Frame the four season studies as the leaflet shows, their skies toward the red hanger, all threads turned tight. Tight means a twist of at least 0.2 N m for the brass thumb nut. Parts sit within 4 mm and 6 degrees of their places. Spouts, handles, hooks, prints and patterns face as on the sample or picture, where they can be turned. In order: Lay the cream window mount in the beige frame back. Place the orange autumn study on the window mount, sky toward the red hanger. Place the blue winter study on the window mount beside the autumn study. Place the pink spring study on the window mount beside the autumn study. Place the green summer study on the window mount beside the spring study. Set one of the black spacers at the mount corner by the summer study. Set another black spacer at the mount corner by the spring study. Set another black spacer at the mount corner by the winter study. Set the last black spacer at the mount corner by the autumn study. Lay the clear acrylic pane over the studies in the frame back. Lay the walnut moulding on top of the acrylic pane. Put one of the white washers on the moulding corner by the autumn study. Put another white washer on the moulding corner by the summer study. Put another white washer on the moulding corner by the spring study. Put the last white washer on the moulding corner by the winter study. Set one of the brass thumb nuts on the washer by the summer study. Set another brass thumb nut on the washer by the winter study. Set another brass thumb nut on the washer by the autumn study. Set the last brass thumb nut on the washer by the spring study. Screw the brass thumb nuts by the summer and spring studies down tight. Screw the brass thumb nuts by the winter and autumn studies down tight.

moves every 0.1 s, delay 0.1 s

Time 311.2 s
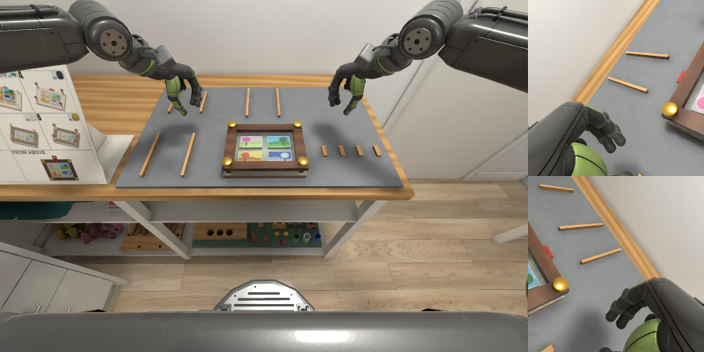C554 R551579365500600500455500589029t515525625i524569626m506569626r490540566l478539560e613532286 L451579363500600500455500411029t515475625i524431625m506431625r491460566l479461560e392520284 E500554

done
